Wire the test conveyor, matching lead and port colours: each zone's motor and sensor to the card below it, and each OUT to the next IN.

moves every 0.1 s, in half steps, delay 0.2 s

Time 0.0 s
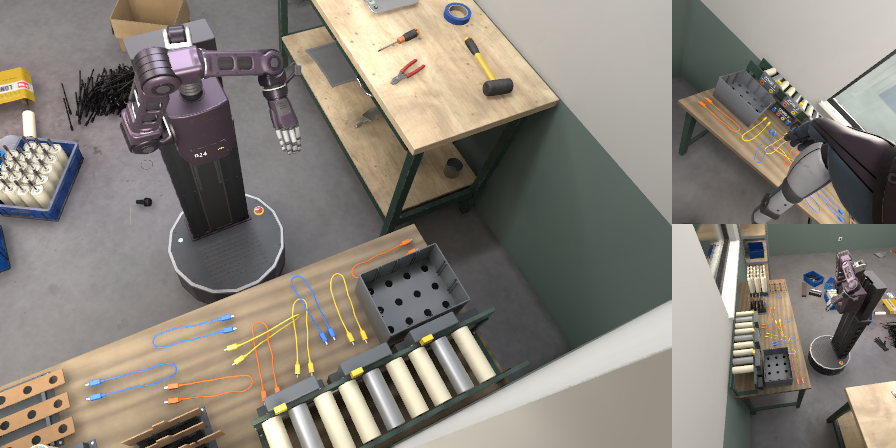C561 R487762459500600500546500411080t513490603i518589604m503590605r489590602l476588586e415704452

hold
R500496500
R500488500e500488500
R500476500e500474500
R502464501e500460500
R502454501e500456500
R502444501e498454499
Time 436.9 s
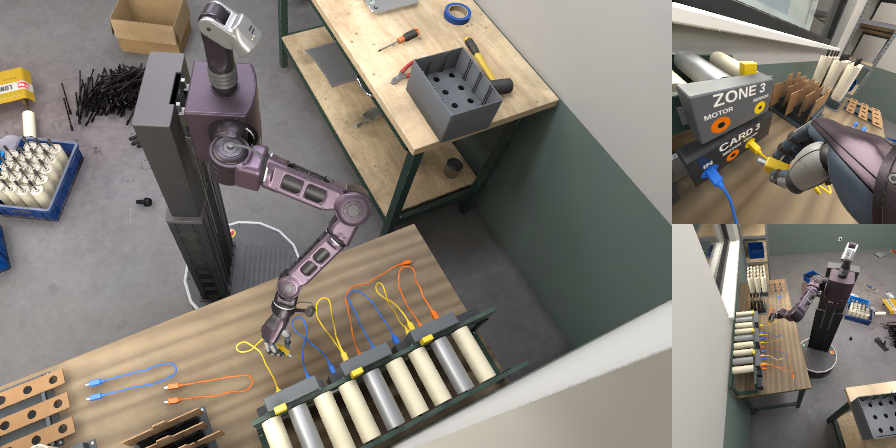C561 R488833332529590467424500434010t512528605i520550606m505552605r492536547l482535543e528752400

R474494445498528499500
R484494444498522499500
R499496451
R508498463500506500500
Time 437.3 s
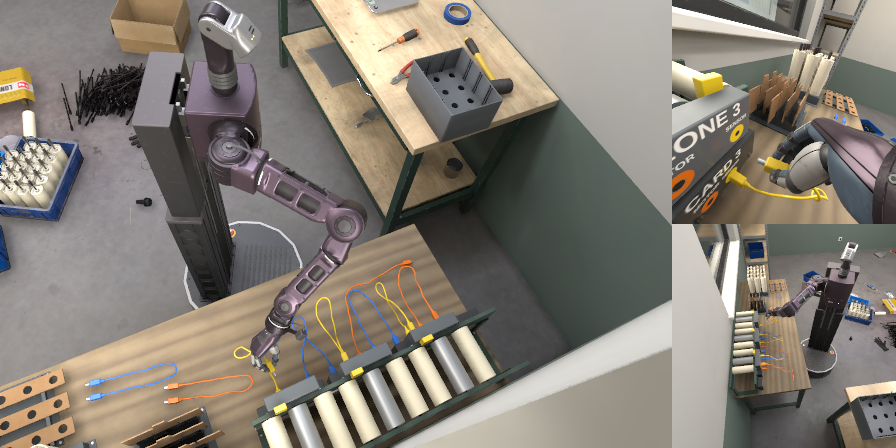C561 R480832319519590460410500456010t512528605i520550606m505552605r492536547l482535543e523748384

R509498480
hold
hold
hold
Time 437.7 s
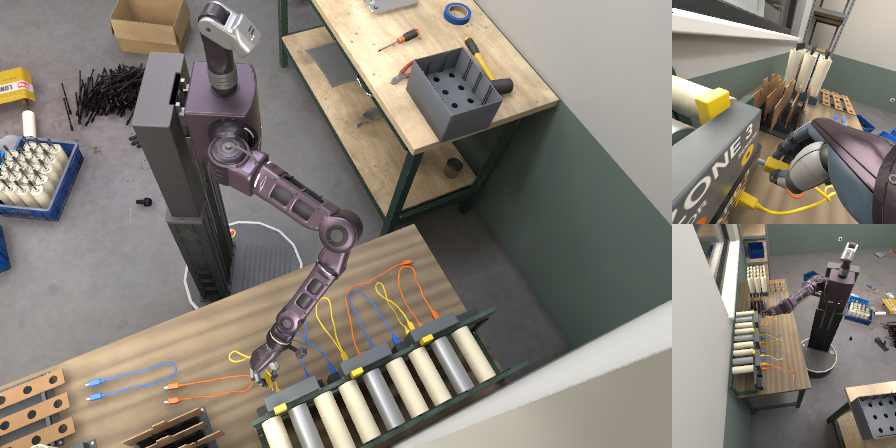C561 R481832312518590459408500460010t512528605i520550606m505552605r492536547l482535543e521747380

hold
hold
R499500504
hold
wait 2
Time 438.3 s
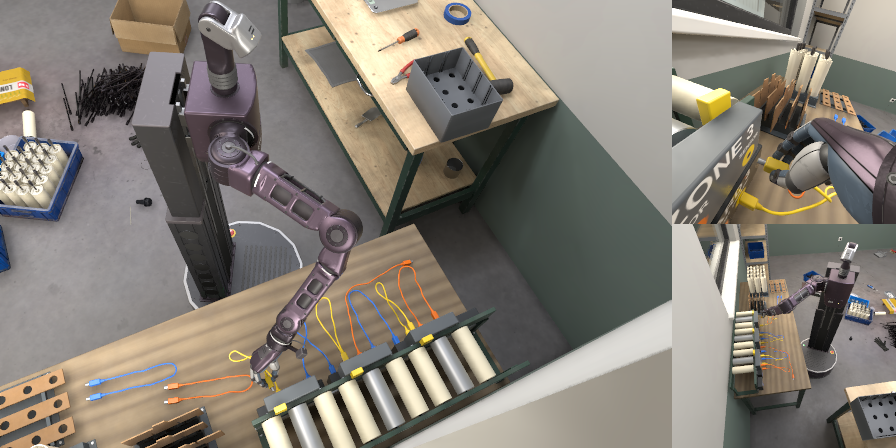C561 R481832312518589459408500460010t512528605i520550606m505552605r492536547l482535543e521747381

hold
R502498492502504501500
R507496485505510504500
R507496485
R506498489
R504498493
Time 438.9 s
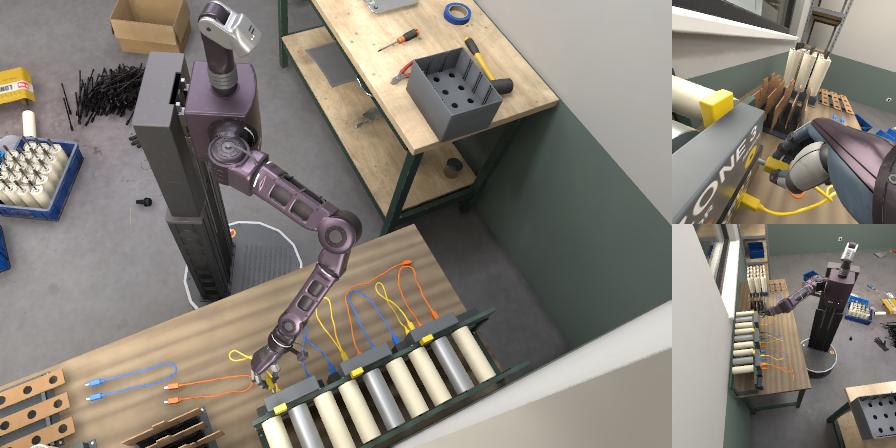C561 R482832311516590460407500463010t512528605i520550606m505552605r492536547l482535543e520746379

R502498494
hold
hold
hold
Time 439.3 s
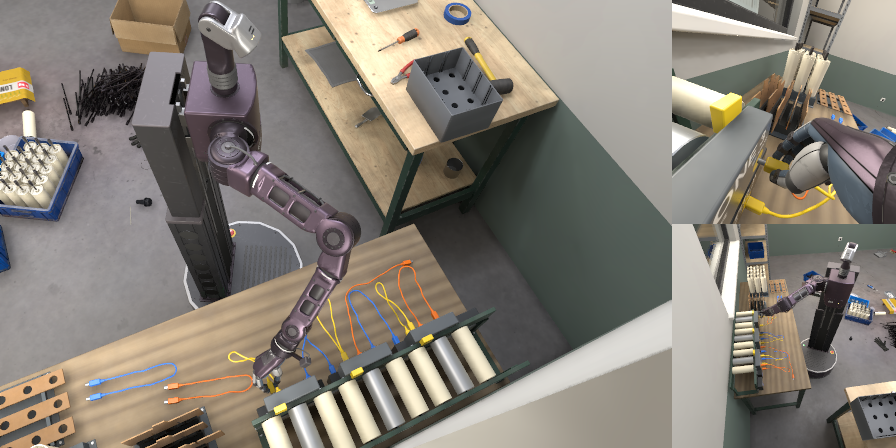C561 R483832309514591461407499464010t512528605i520550605m505552605r492536547l482535543e519745377

hold
R505500497t505520493i498489496m500491496
R508502494t505521492
R511502491t505522491i497488495m500490495
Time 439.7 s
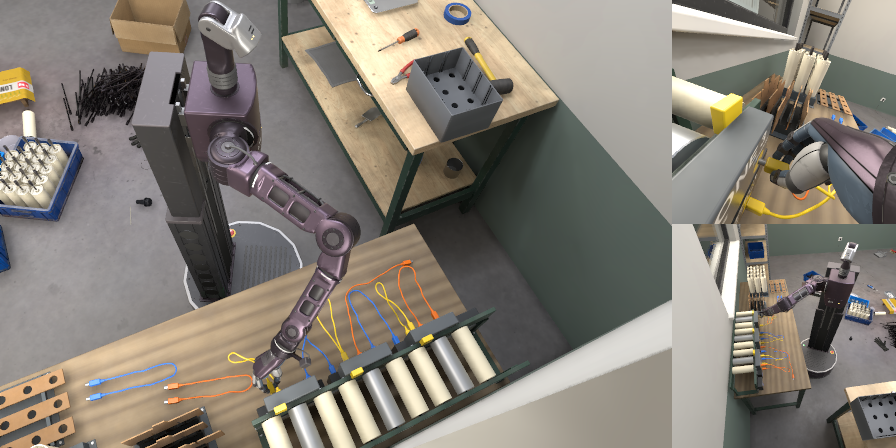C561 R483832308514591460407499464010t511528605i520549605m505552605r492536547l482535543e519745377

R513502487t505525489i497486494m500489494
R513502487t505527488i497485494m499488494
R515500486t506528487i498484493
R515502486t508528487m499487494
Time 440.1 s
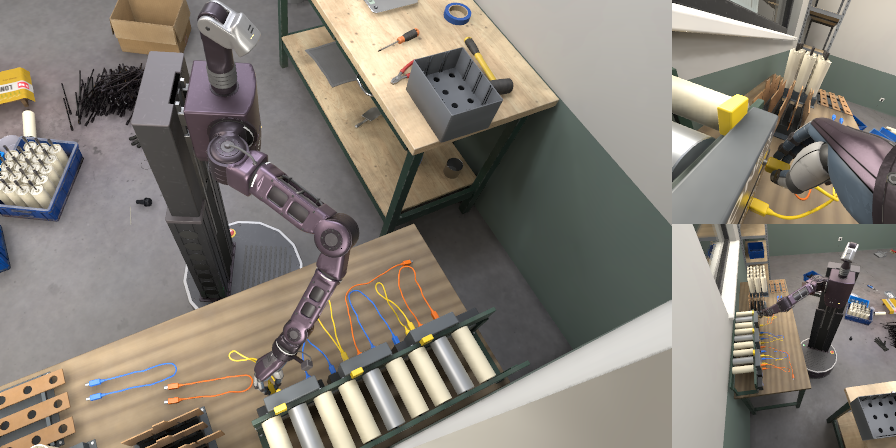C561 R484832307514591461406499465009t510529604i519550605m506551605r492536547l482535543e519746377

R514502488
hold
hold
R508502501t506521491i498488495m499490496
R504502506t502508498i499496499m500497499
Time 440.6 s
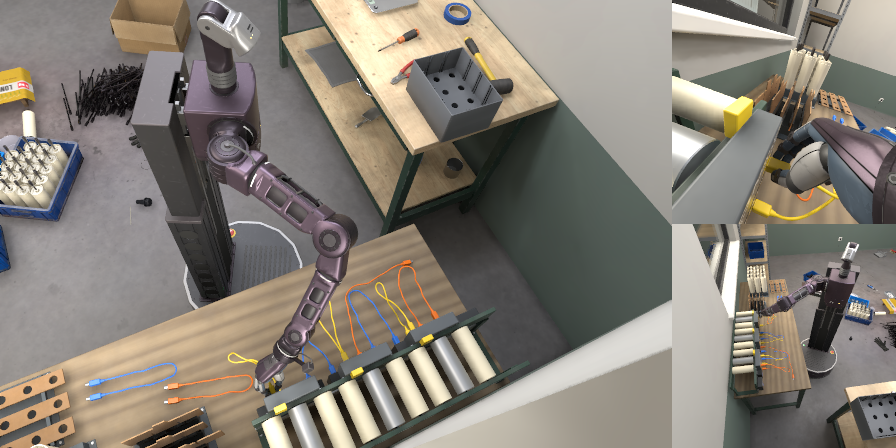C561 R484832306514591461406499465009t511529604i520550605m506551605r492536547l482535543e518746376

R504502508t499499500i500501500m500501500
R504498506t499497500i500503500m500503500
R503488509t499495500i500504500m500504500
R499474515501498498500t500494500i500504500m499504500r500500503l500498502
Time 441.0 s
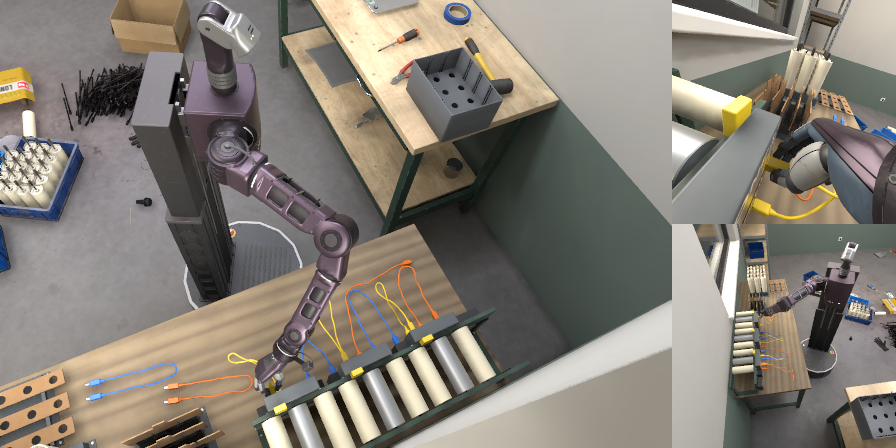C561 R484832306514591460407499464011t511528604i520552606m506553605r492536547l482535543e519746377

R493470523500492500500t501496500i499503499m499504499r500499503l500499502
R485472527500484500500t502498500i500501499r500498506l500498505
R481484532500474500500m500498500r500499503l500500503
R480494536500468500500r500500503l500500502
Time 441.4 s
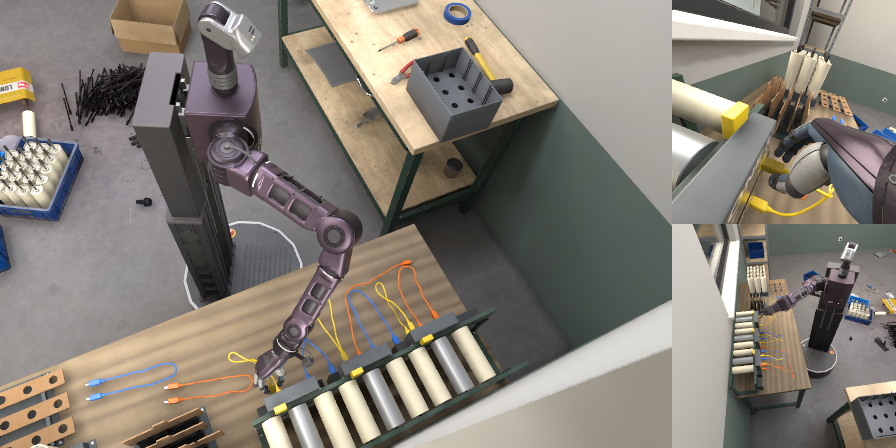C561 R484828309516591461407500462022t511523604i520556606m506558605r492536549l482534544e520742378

R477500537500466500500r500500502l501500501e506516513
R479498537500464500500l500500501
R477498539500464500500r500500502l500500501
R479498539500464500500l500500501
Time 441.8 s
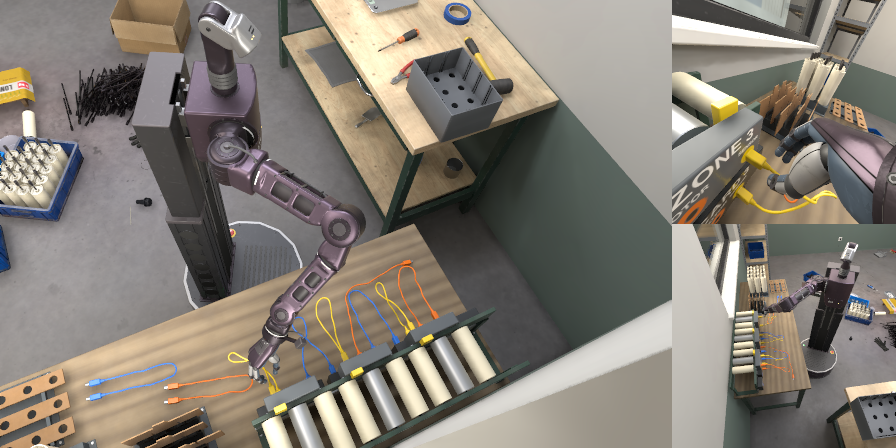C561 R481826316523591465417500444021t512522604i520556605m505557605r492534553l482533547e522742382

R479500537500464500500r500500501
R480500536500464500500l501500501
R483500532500470500500
R486498529500474500500
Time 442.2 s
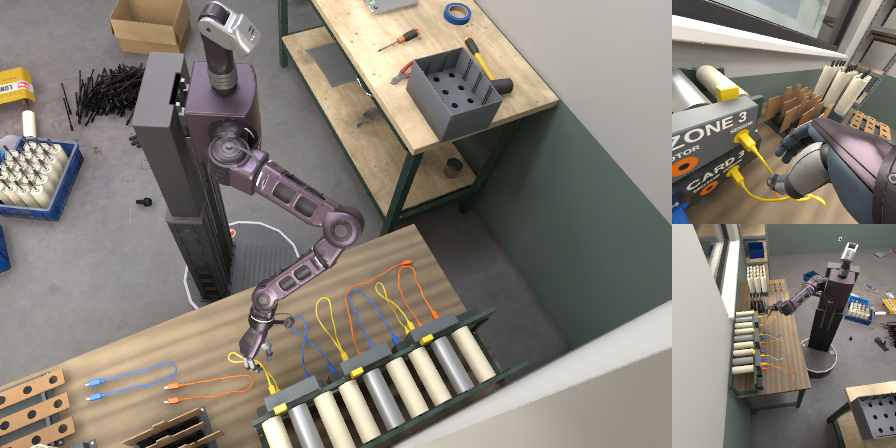C561 R477826323531591472434499425021t512522604i520556605m506556605r492534555l482533549e523749384

R488498523501480498500l500499501
R491500516501486498500
R495500509500492500500
hold
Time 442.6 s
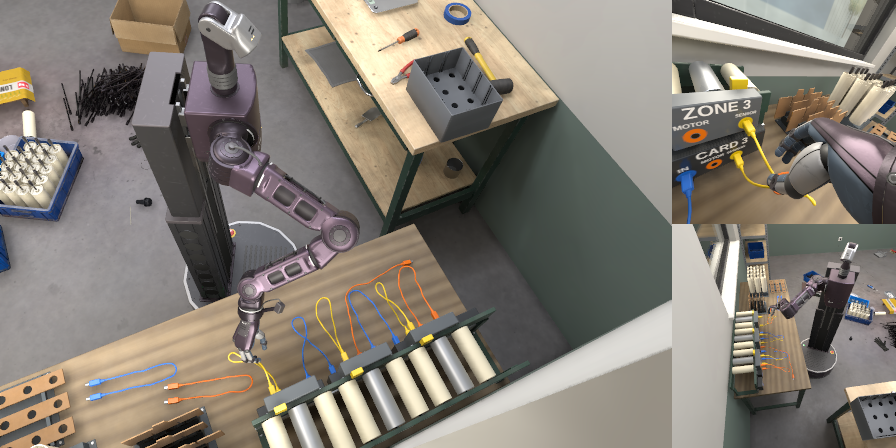C561 R474826330536591479451500413021t512522604i520556605m506556605r492534555l482533550e521758385

hold
hold
B502503503
B507512511
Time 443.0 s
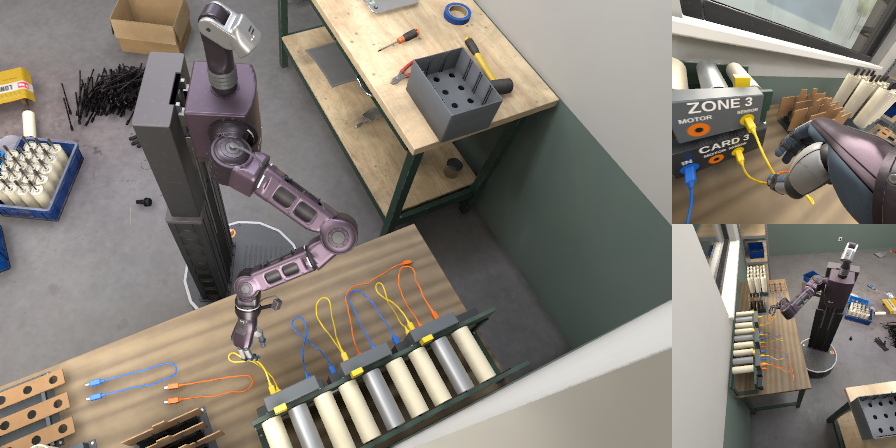C561 R474826330537591480453500412021t512522604i520556605m506556605r492534555l482532550e521759385

B514525522
B522537533
B527546541
B530553547
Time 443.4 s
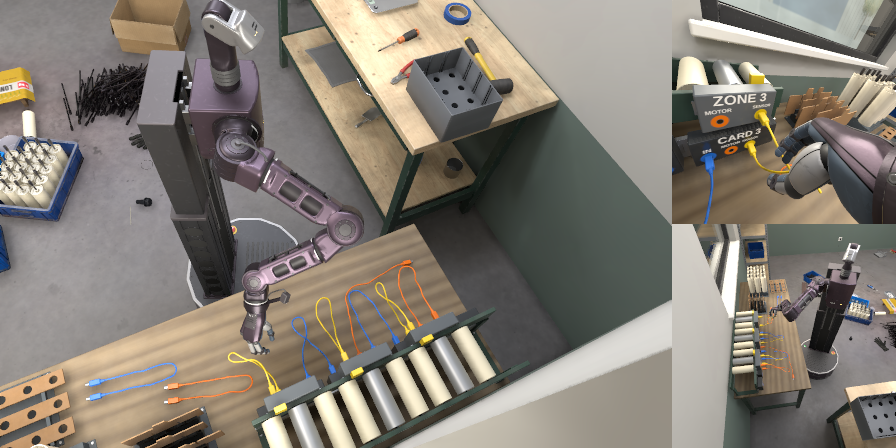C561 R482826337538591482456500410021t512522604i520556605m506556605r492534555l482532550e526759393

B530554548
B529552546
B526545541
B520535532
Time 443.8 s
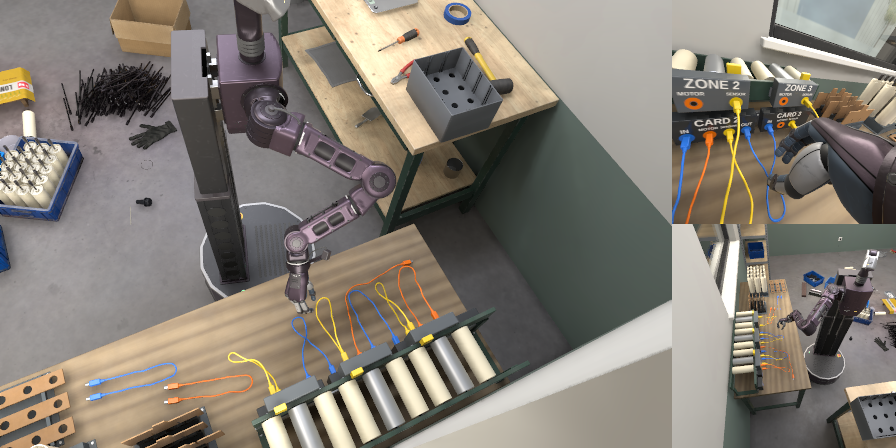C561 R510826368539591486469499405021t512522604i520556605m506556605r492534555l482532550e544759426

B514523521
B506511509
hold
hold
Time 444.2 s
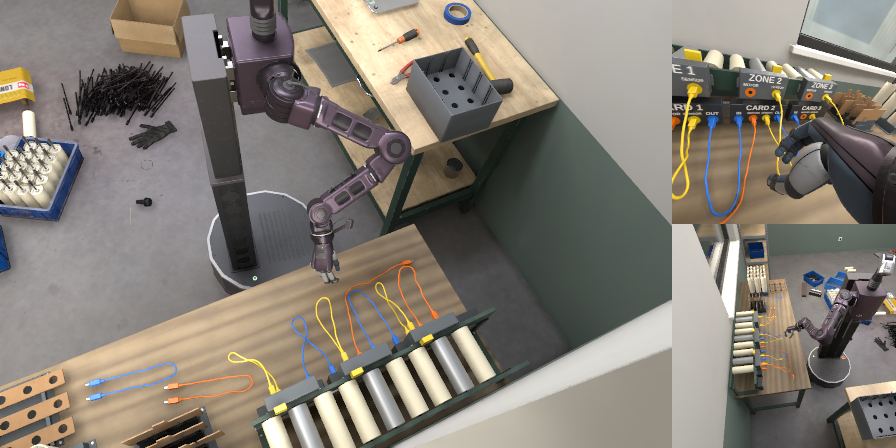C561 R525826388540591489476499403021t512522604i520556605m506556605r492534555l482532550e555759451

hold
hold
hold
hold
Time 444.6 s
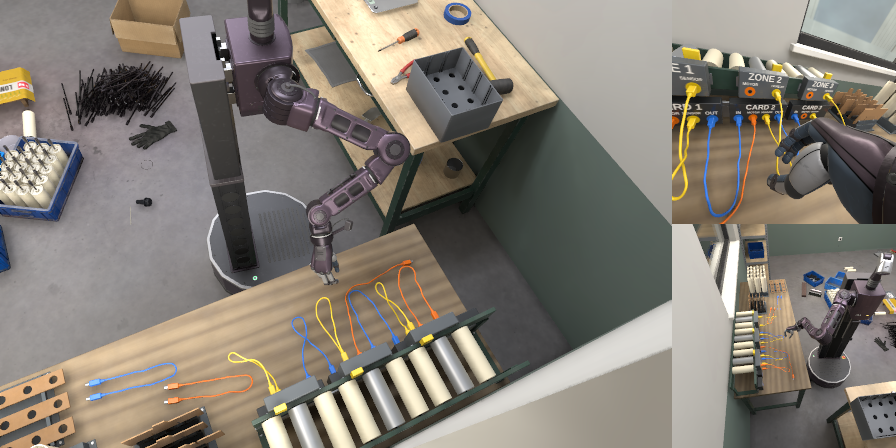C561 R524826387541591490476500403021t512522604i520556605m506556605r492534555l482532550e555759452

hold
hold
R515504507500494500500
R534512513501488498500
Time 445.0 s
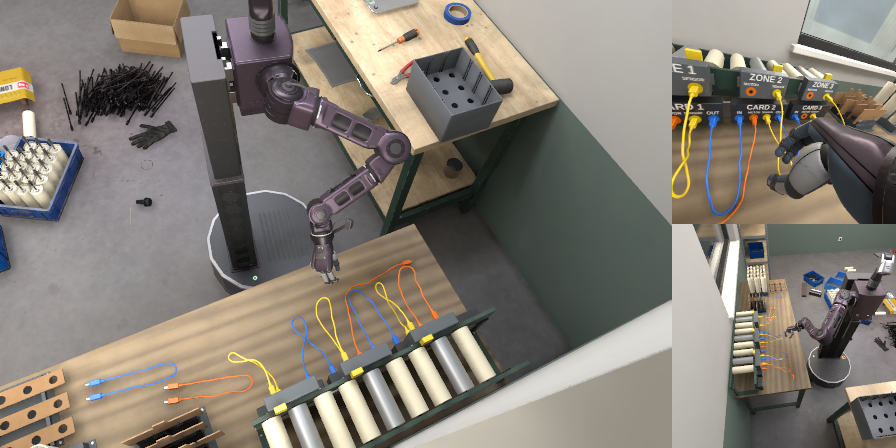C561 R524826387541591490477500403021t512522604i520556605m506556605r492534555l482532550e556759452

R548520526501480498500
R557528538500476500500
R569534548500470500500
R579540555500466500500
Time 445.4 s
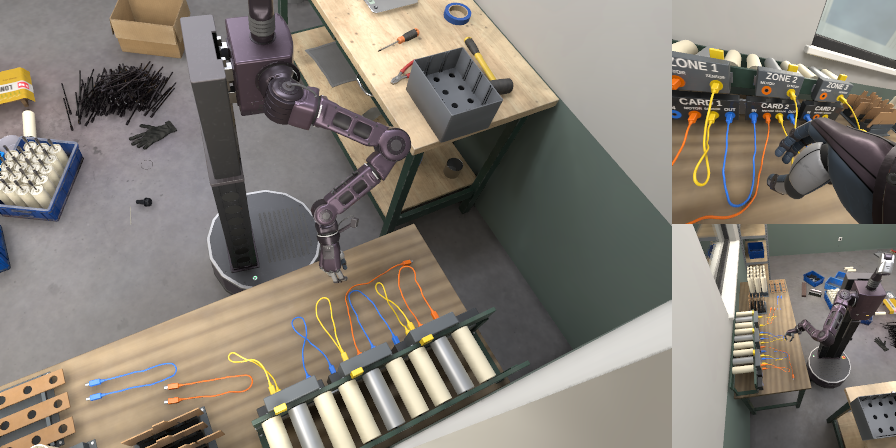C561 R533830392542591495489500401021t512522604i520556605m506556605r492534555l482532550e556761459

R582542558501462498500
R582542558501462498500e486534563
R582540558501462498500e483530558
R581542560500464500500e485522548
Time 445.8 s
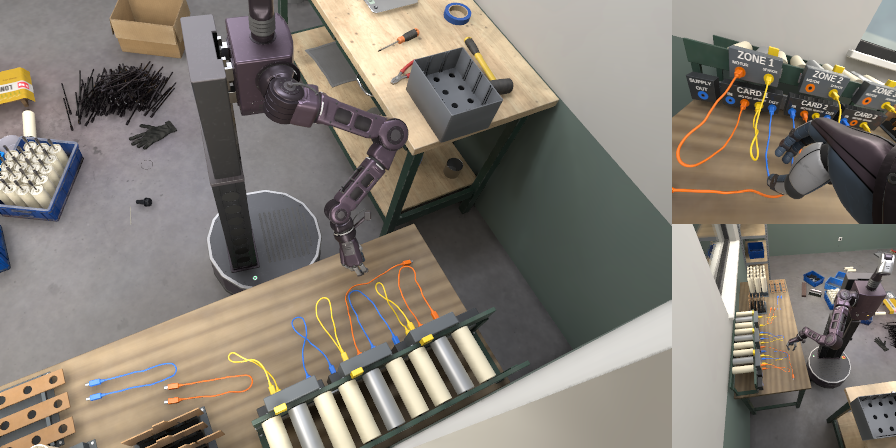C561 R548837402542591505511500401021t512522604i520556605m506556605r492534555l482532550e555764469

R579540555499466497500e488516532
R576540552499466497500e489518522
R567542539500474500500
R553542526500482500500
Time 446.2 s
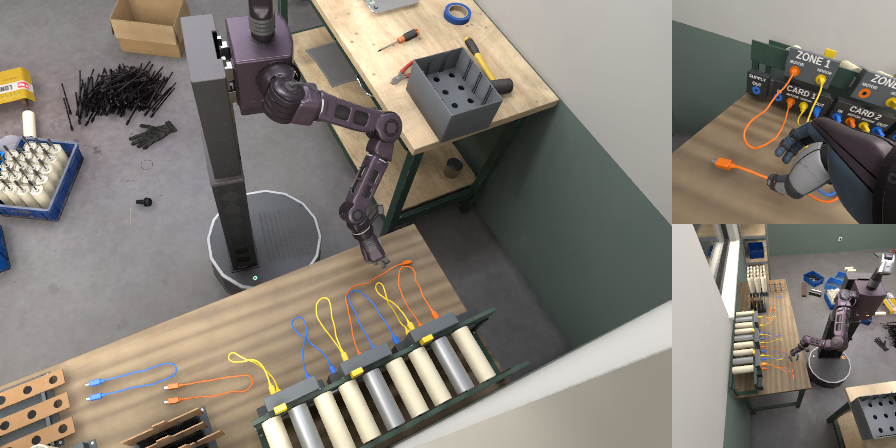C561 R565846413540590515536500407021t512522604i520556605m506556605r492534555l482532550e552769479

R538538512
R524530504
R513516500
R504506499500500500500
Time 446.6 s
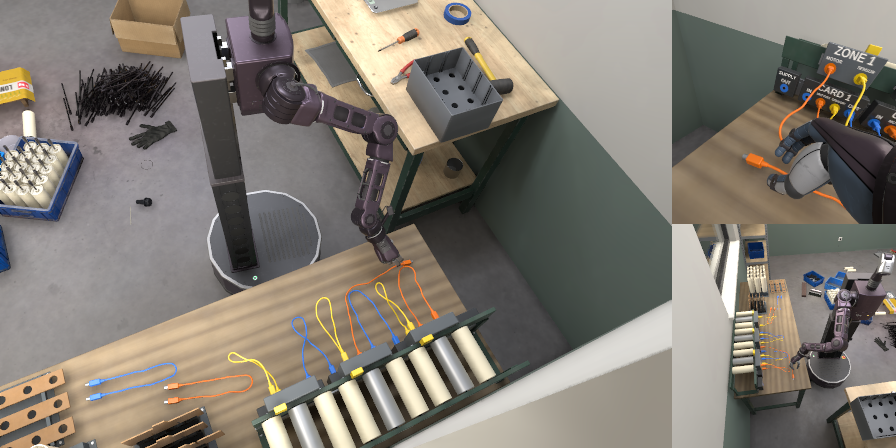C561 R576855418538590520546500411021t512522604i520556605m506556605r492534555l482532550e550774480

hold
R497498501
hold
R506502502499500502500
R516510501496502507500
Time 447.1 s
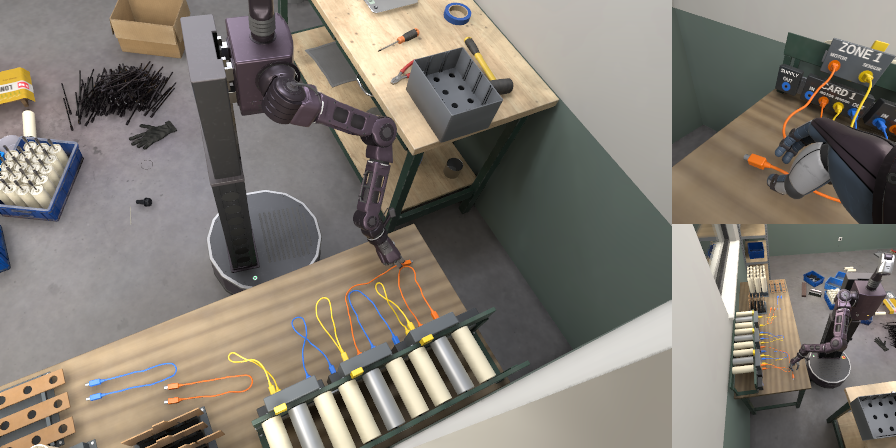C561 R576856418538590520546500411021t512522604i520556605m506556605r492534555l482532550e549775479

R529520501494504513500
R541528505491506516500
R539530504491506516500
R528532503494504513500
